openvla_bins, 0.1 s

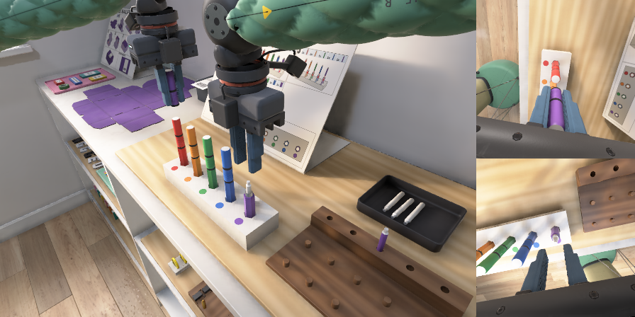R 15 2 464, 6 82 56, 65 40 -65, 24. L -128 -122 580, 6 82 56, 83 -35 42, 17. Camera 435, -6 -82 -56

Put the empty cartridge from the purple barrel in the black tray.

129 136 134 128 128 128 57 129 128 128 128 128 128 27
